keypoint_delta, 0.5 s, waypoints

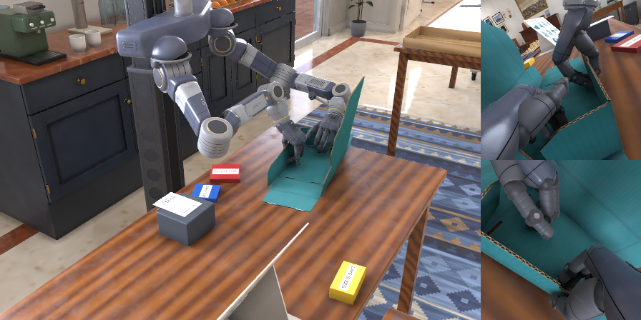R 152 810 1519, -18 98 9, 89 20 -40, 0, tips 15 36 123, 21 49 124, 4 50 124, -12 49 121, -28 87 110. L 253 818 1585, -34 90 -27, 19 35 92, 0, tips 60 -93 84, 23 -58 116, 5 -60 123, -12 -56 117, -31 -56 103. Base. Camera 1596, -1 48 88, 100 3 0

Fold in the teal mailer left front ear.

R500506500498499499498499499t503528487i498486493m500498499r501496498l501502500 L486517505499501504499502504i500501500m500500500r500501500l500499500 B500500500
